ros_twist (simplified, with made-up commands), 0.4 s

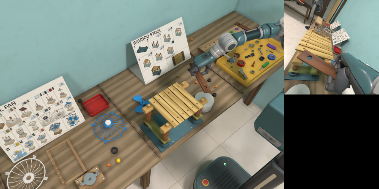R 479 48 262, 2 13 -99, 38 91 13, 18, tips 17 23 107, 17 69 108, 6 43 70, -10 40 62, -20 38 55. Base. Camera 17 800 1181, 47 -38 -80, -62 -78 0

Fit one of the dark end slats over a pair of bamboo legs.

twist: {linear: {x: -0.035, y: 0.122, z: -0.025}, angular: {x: 0.06, y: -0.05, z: 0.64}}
gripper: {position: 0.004}
thumb: {thumb_x: 0.000, thumb_y: 0.000, thumb_z: 0.000}
index: {index_x: 0.000, index_y: 0.000, index_z: 0.000}
middle: {middle_x: 0.000, middle_y: 0.000, middle_z: 0.000}
ring: {ring_x: 0.000, ring_y: 0.000, ring_z: 0.000}
little: {little_x: 0.000, little_y: 0.000, little_z: 0.000}
cmd_vel: {linear: {x: 0.000, y: 0.000}, angular: {z: 0.000}}
